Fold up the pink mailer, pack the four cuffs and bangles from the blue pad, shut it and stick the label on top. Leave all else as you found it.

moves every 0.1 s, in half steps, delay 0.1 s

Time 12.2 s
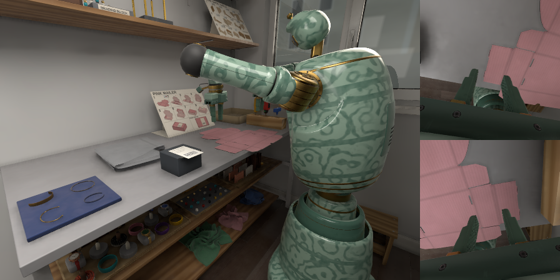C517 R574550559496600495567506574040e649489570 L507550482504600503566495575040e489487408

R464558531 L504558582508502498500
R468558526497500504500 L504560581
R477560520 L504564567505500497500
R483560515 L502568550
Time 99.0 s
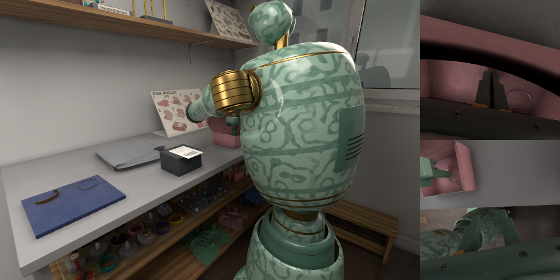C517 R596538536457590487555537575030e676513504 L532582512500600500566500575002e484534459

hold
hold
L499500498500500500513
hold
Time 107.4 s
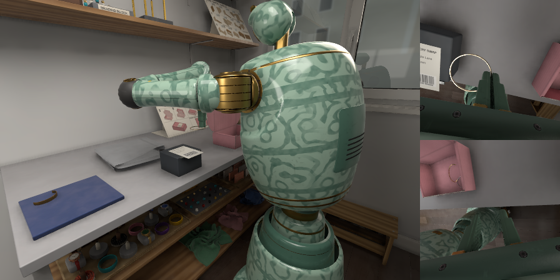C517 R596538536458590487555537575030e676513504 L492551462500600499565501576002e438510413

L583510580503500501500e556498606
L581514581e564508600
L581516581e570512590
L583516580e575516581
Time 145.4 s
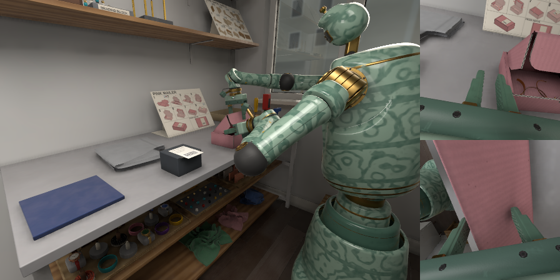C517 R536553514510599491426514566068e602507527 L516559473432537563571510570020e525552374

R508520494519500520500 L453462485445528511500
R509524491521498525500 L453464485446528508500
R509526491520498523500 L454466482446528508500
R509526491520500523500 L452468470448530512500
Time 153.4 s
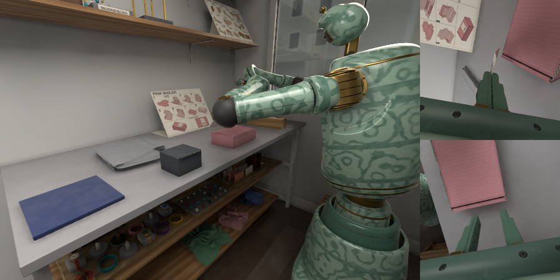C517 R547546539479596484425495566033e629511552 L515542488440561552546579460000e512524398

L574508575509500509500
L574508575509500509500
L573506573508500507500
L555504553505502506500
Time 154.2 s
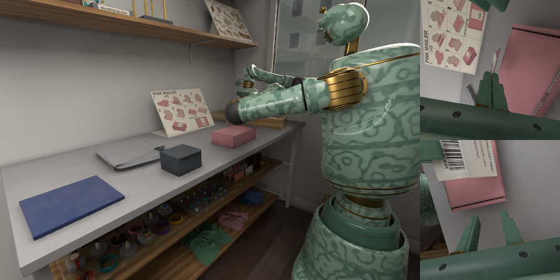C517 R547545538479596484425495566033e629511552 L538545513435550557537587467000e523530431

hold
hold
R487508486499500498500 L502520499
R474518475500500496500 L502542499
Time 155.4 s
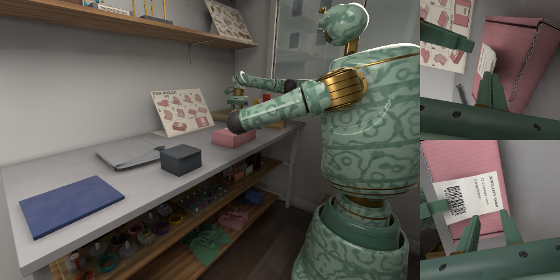C517 R533556525487598484425501566033e613514540 L542562509435550558537587467000e525538428

R479540475
R484536481 L502498499
R492530488
R498524496
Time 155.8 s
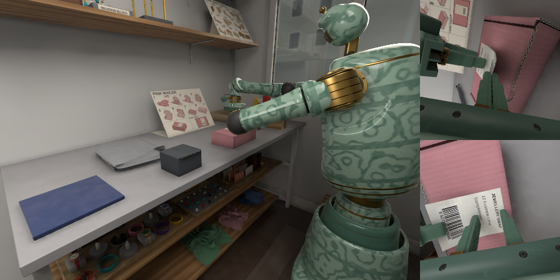C517 R529565520487598484425501566034e608518534 L542562509435550557537587467000e525538428

R500518500
hold
hold
hold
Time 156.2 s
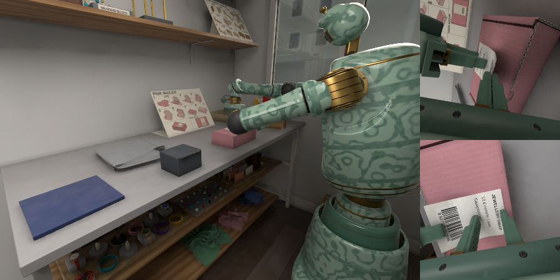C517 R529565520487598483425501566034e608519533 L542563509435551557538586466000e525538428

L500494500503500501516
hold
R500514500
L500498500500500500500
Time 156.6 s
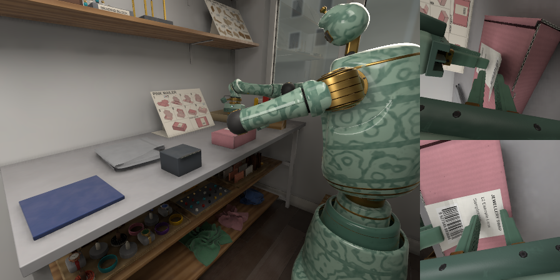C517 R529566520486598484425501566033e608519533 L542562509435550558537587467016e525538428

L500500500
L513488485499500498500
L531470463500498496500
L510460442503494483500
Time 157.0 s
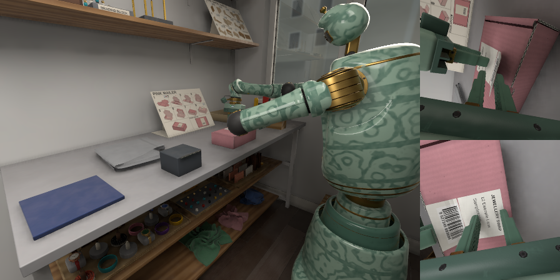C517 R529566520486598484425500566033e608519534 L544560506435551557538586467016e525539428

L467456432506488466500e468498438
L439458425507482454500e454476415
L435460425506480448500
R500496500 L439468434506474448500
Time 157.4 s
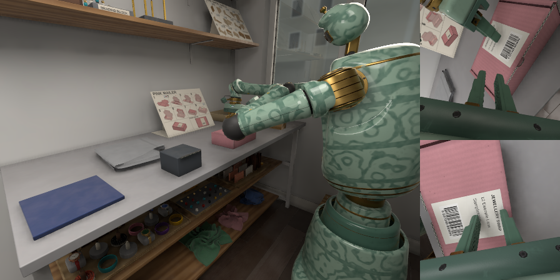C517 R529566520486598484425500566033e608519534 L537550491446564554563574476016e520540416

R500472500 L443480446504464449500
R516464483 L448490456502460450500
R543480461 L453496463502458450500
R549504459 L456498468502456450500
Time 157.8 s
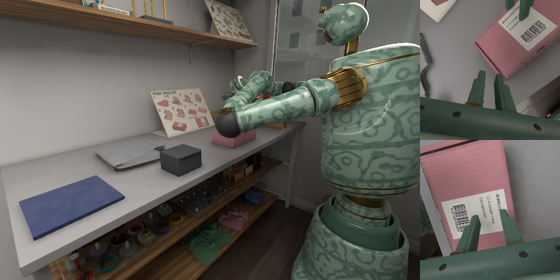C517 R531561517486598484425500566033e609517535 L525547479461581545590544499016e514532399

R534520470 L457500470501456451500
R519526484 L457500470501458451500
R508528494 L457498470503458452500e499492461
R503522496 L459496471501458453500e500494467
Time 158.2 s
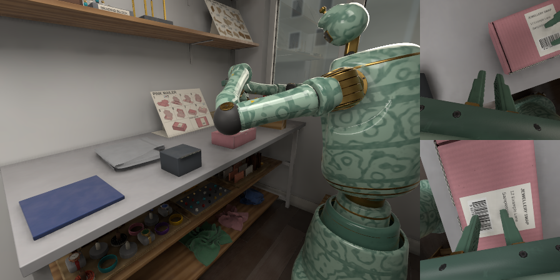C517 R537565512486598484425500566033e615520540 L515547473481591536595507532016e512527390

R502512499 L457498472501458453500
R502496499 L456498474501458453500
R502474499 L458496474501458453500
R500450500 L472494483502470468500
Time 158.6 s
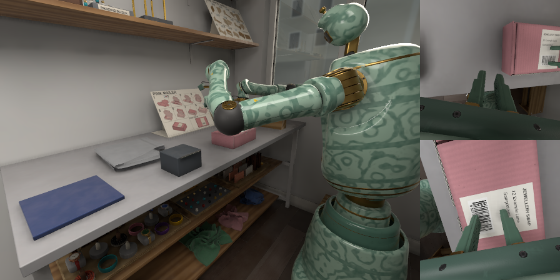C517 R537565512487598484425500566033e615521540 L506547466504594535576474560016e512526383

R502444499 L489496492501488488500
R502460499
R500484500 L502500499500500500500
hold
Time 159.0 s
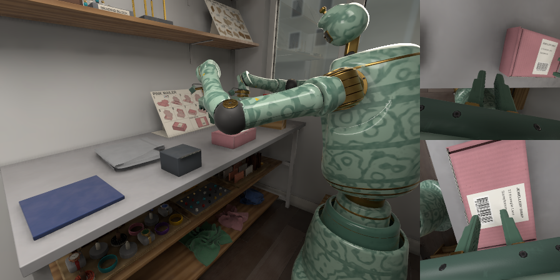C517 R538555512486598484425500566033e614515541 L503546465510592537566466567016e513524380

hold
hold
hold
R534486528497514504536 L500500500500500500540
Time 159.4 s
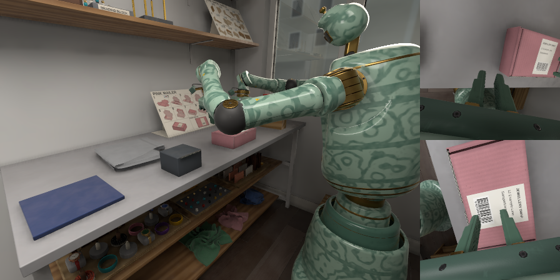C517 R538555512486598484425500566033e614514540 L503546465510592537566466567016e513524380

R566470557495528509500 L500500500500500500540
R579464571492532511500 L504498503500500500540
R578466569491532509500
R575468568493532508500
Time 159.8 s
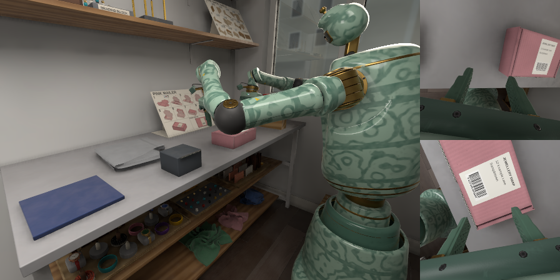C517 R551549524477596483439499580069e629513551 L503546465511592537566466567056e513525380

R575466568493532508500
R578466569492532506500 L502498499
R573468564492530506500
R545480538495518504500
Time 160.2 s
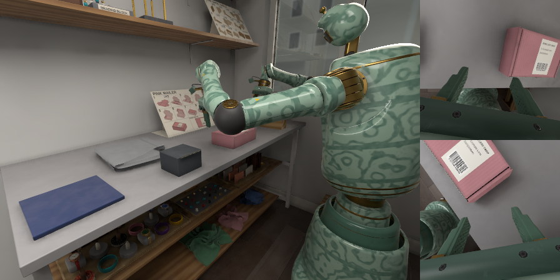C517 R567542539467593485461501592069e651511560 L503546465511592537566466567070e513525380

R515492513
hold
hold
hold
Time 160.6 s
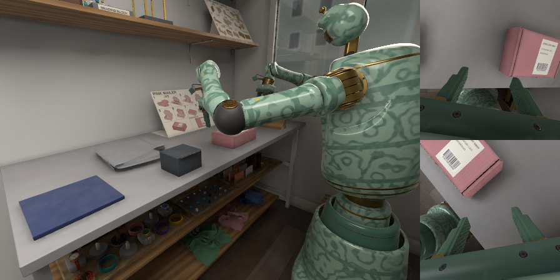C517 R570540543465593485465502594069e659511562 L503547465511592537566466567070e513525380

L502498499
hold
hold
hold
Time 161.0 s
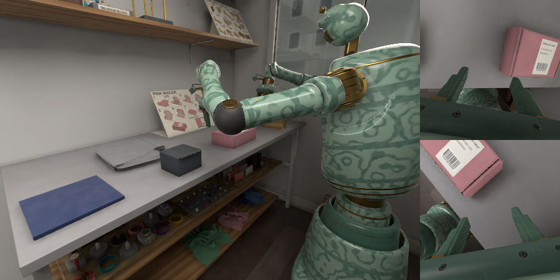C517 R570540543465593485465502594069e659511562 L503546465511592537566466567070e513525380

hold
hold
hold
hold
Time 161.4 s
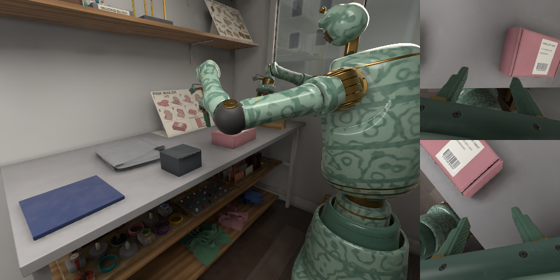C517 R570540543465593485465502594069e659511562 L503546465511592537566466567070e513525380

hold
hold
hold
hold
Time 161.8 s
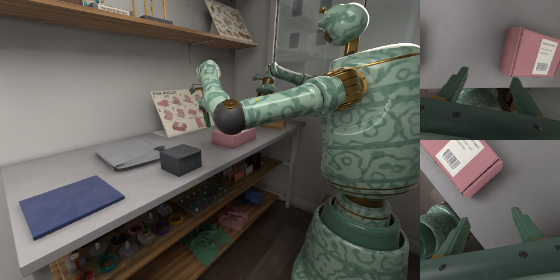C517 R570540543465593485465502594069e659511562 L503546465511592537566466567070e513525380

hold
hold
hold
hold
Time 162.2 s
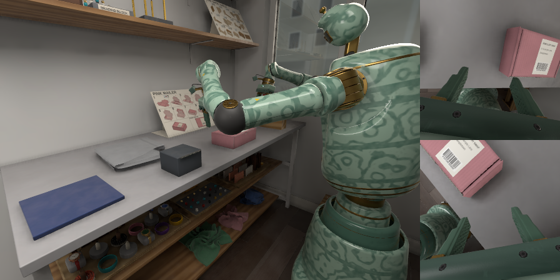C517 R570540543465593485465502594069e659511562 L503546465511592537566466567070e513525380

done
